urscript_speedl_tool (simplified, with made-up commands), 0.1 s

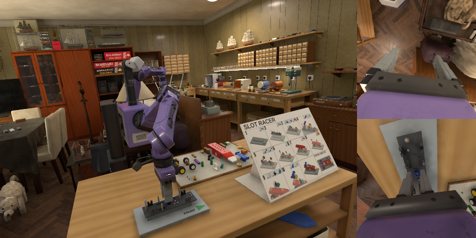R -78 422 595, 0 100 0, -36 0 93, 21. L -156 204 1831, 0 100 0, -40 0 92, 94. Base. Camera 492, -2 24 97, 100 9 0

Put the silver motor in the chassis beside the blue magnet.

right: speedl(in_tool([-0.055, 0.044, -0.146, 0.00, 0.00, 0.00]), a=5)
right: rq_move(198)
left: speedl(in_tool([0.000, 0.000, 0.000, 0.00, 0.00, 0.00]), a=5)
left: rq_move(0)
set_base([0.000, 0.000, 0.00])
